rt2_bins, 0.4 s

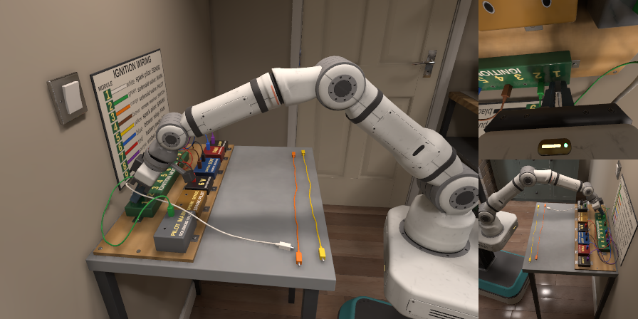R 799 279 910, 55 14 -82, -26 97 -1, 11. Base. Camera 279 785 1350, 36 -81 -46, -92 -39 -4

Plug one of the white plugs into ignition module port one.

0 128 128 128 129 128 128 205 128 128 128
